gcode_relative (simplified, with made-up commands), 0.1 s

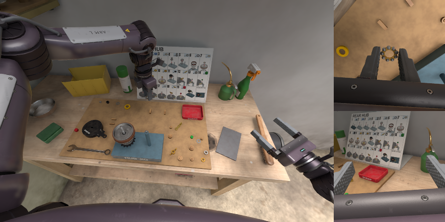R 414 -334 214, 86 51 0, 51 -86 0, 110. L 589 132 168, 2 0 -100, -74 -67 -1, 27. Base. Camera 132 4 622, 63 5 -78, 8 -100 0

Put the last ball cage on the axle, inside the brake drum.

T2 G91 G1 X-13.4 Y4.1 Z18.7 A0.1 B0.0 C6.9 S24.7
